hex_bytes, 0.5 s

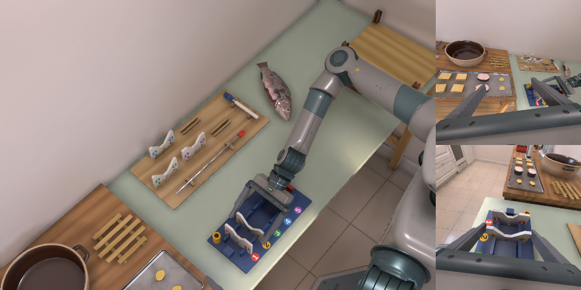R 48 1559 702, -51 66 -55, -74 0 68, 124. L -106 1308 387, -40 60 70, 66 -35 67, 128. Base. Camera 1619, -3 84 55, 100 3 0

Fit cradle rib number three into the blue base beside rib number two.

9C79E65D665B7EA98F0817FF8047FC800800800000800800800
